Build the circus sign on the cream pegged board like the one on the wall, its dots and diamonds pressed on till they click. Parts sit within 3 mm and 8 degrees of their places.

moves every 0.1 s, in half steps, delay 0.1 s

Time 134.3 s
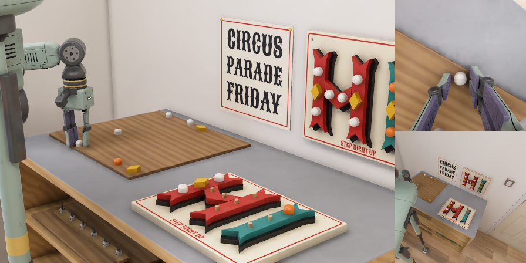C518 R417634657500600500408500538032e328581641

R500500500500500500478
hold
hold
hold
hold
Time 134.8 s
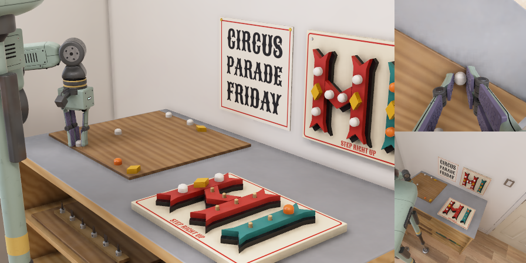C518 R417634657500600500408500538019e328581641

hold
hold
hold
R500490500
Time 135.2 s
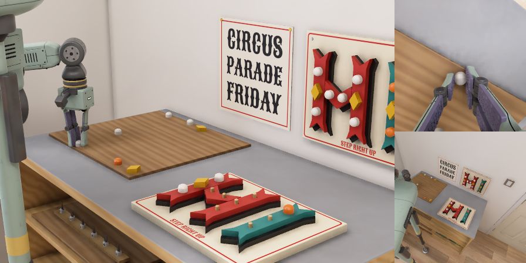C518 R417634657500600500408500538019e328581641

R500472500
R505448495
R513426485500498500500
R530420464500494500500
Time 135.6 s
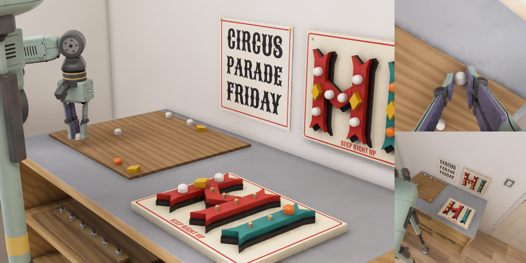C518 R418624656500600500407500538019e329576641

R550436443498488500500
R568456424498482500500
R576476416500478500500
R577490411500476500500
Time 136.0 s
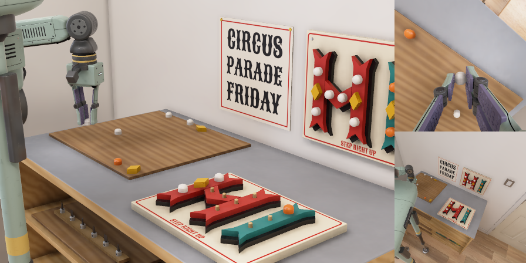C518 R430614642499600501404499527019e341565647

R577498411498476499500
R577500411498476499500
R577502411498476499500e609478535
R577502411500476498500e619488533
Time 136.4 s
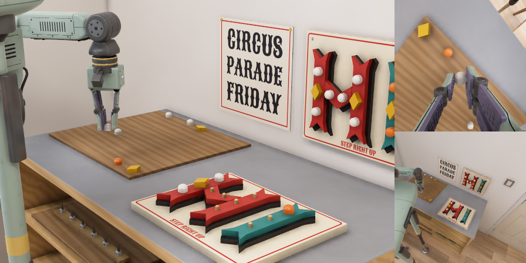C518 R446613624499600500400499510019e361556654

R579502411500476498500e631502532
R578500413500476498500e634498519
R578500413498478499500e640506509
R579500411500476498500e639500497
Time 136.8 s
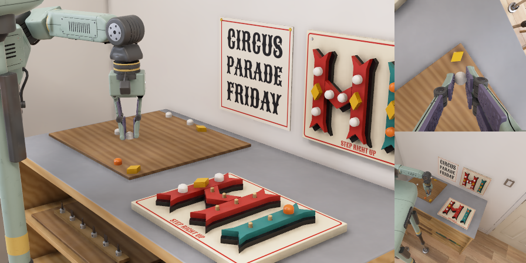C518 R460613608500600500400500495019e382555658

R577500411500476498500e639512489
R577500411500476498500e632502476
R578502413498478499500e628508467
R578500413500476498500e623512458
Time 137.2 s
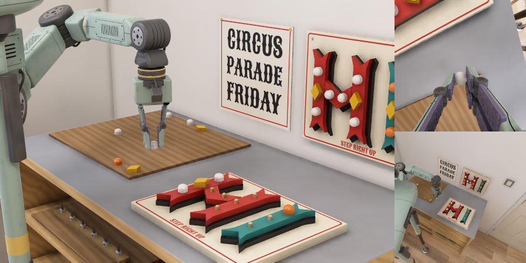C518 R478613588500600500403500477019e417556654

R578502413500476500500
R576502414500478498500
R578500413500478498500e595490434
R578502413500480498500e597520435
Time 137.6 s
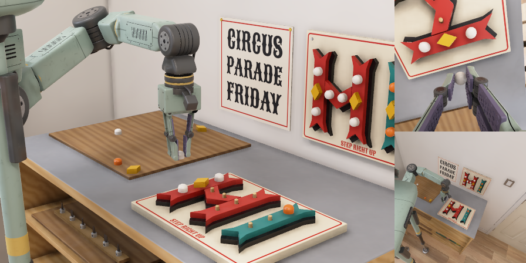C518 R492614572499600500407500463019e435556645

R575506418500486498500e591530433
R561512431500492498500
R543514450
R523512476
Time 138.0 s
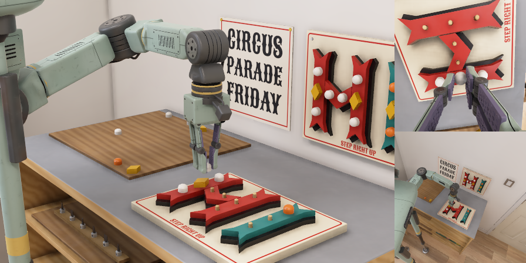C518 R506615555499600501411500455019e455559629

R511508493
hold
R500500502
hold
hold
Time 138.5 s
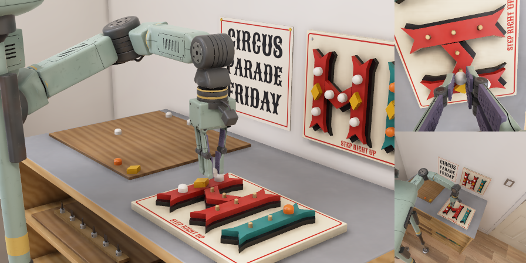C518 R507617554500600500411500455019e456560628

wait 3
R499512502
R499522502
R500528500
R500528498
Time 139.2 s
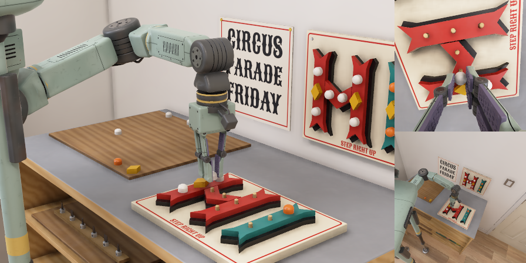C518 R507620554500600500411500455019e456562629

R500526498
R500520500
R500516502
R500514500
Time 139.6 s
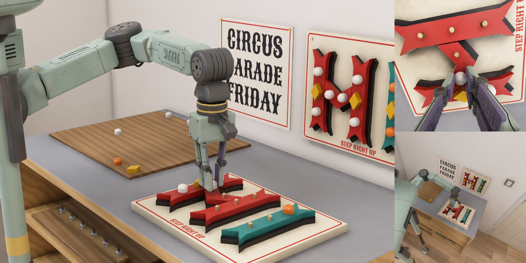C518 R507624554500600500411500455019e456563629

R500510500
hold
hold
R500502500500500500510
hold
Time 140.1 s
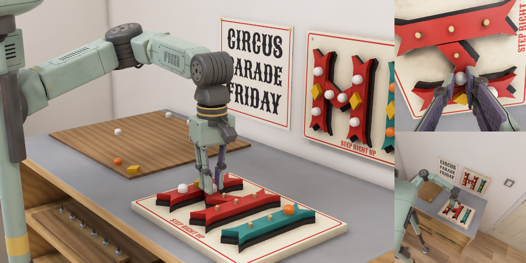C518 R507626554500600500411500455019e457564629

hold
hold
R500496500
R500480500
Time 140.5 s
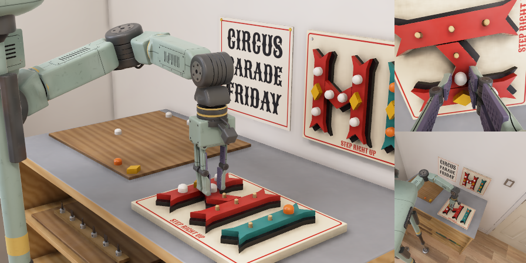C518 R507626554500600500411500455029e457564629

R501462504
R499452521
R498454544
R498466575500502500500
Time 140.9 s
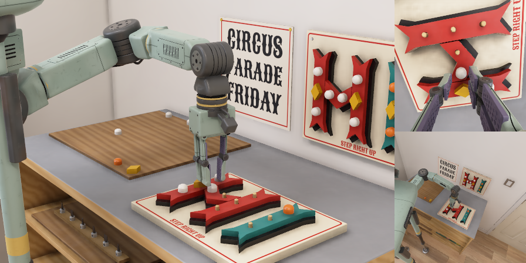C518 R507618557500600500411500455029e453560631

R497478597
R495490614500504500500
R495496616500506500500
R496500618500506502500
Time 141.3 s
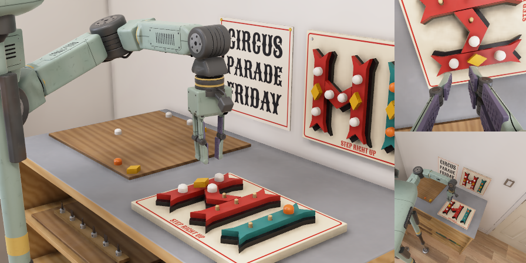C518 R506614577501600500410500457029e441561643

R495500616500506502500
R495500614
R497500614502504500500
R495500616502506500500
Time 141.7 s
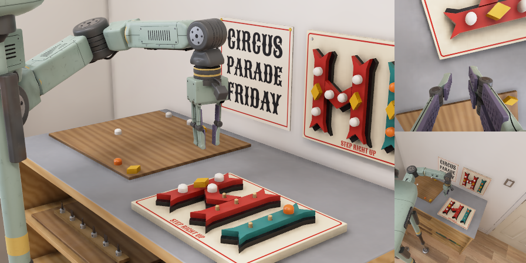C518 R505614601500600499408500460029e429564651

R497500614500506500500
R497500614500506500500
R495500616502506500500
R495500616502506500500
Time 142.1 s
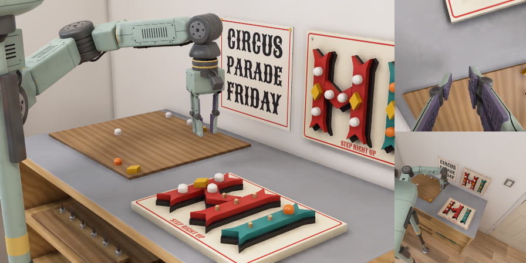C518 R504614624500600499407500464029e420566656

R495500616
R495502614500504500500
R495502616502506500500
R495502616502506500500
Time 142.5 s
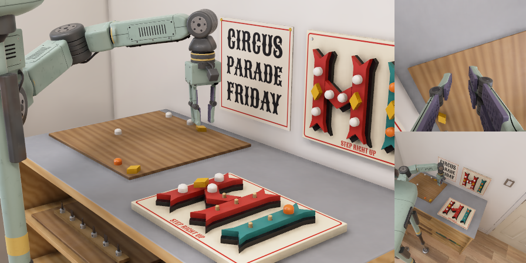C518 R503614645500600499406500467029e415568658

R495502616502506501500
R497508614502506500500
R498514612502506500500
R497526608
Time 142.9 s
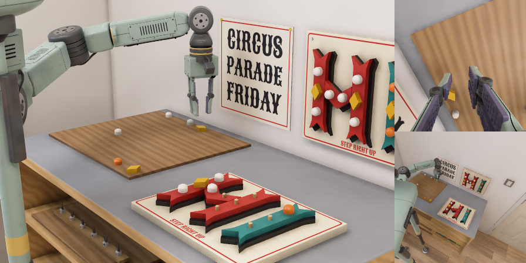C518 R502615672500600499404500472029e415570659

R497536597502502500500
R498542566
R501540531
R504526509
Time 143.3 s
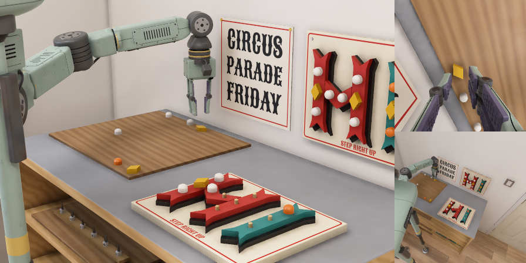C518 R501622689500600499404500473029e417574659

R502510501
hold
hold
R502510500500496500506
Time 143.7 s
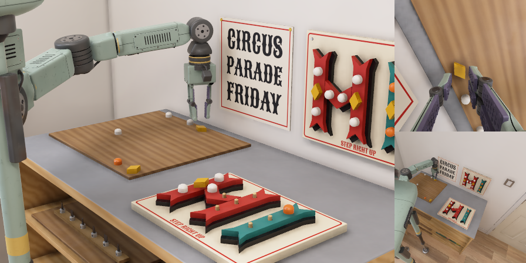C518 R502625689500600500404500473029e417575659

R503522497500494500500
R503534497
R502536500500498500500
R500532500
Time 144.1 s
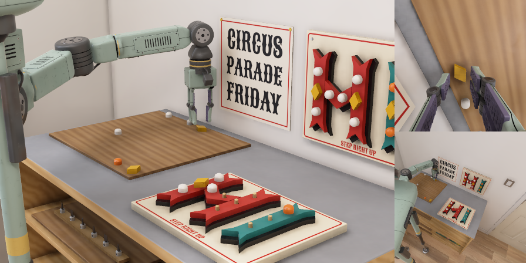C518 R502629689500600500404500470035e417577659

R500524498
hold
R500504500
hold
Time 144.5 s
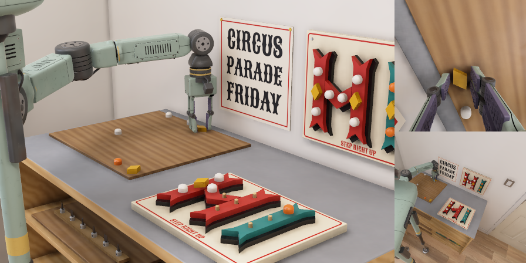C518 R502634689500600500405500470035e417579660

hold
R500500500500500500478
hold
hold
hold
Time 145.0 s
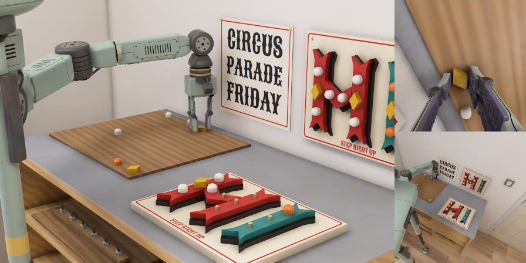C518 R502634689500600500405500470023e417579660

hold
hold
R500498500
R500482500
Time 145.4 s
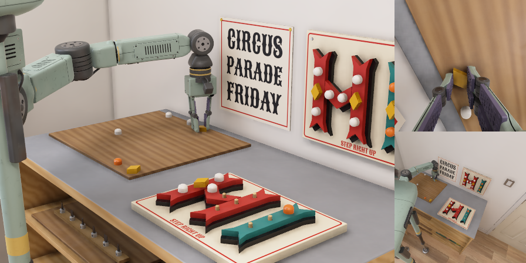C518 R502634689500600500405500470022e417579660

R501460498
R503432485500498500500
R504418466500494500500
R507424436500488500500
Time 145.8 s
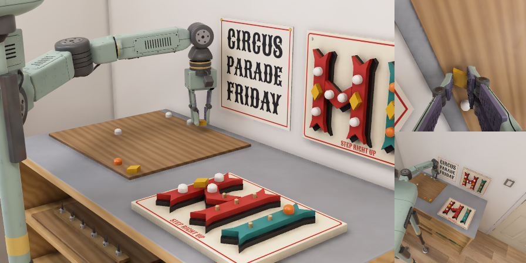C518 R502624687500600500405500469022e417573659

R509446409499480502500
R512468390499472502500e495484497
R513484384498468500500e498492499
R512494382500466500500e505492497
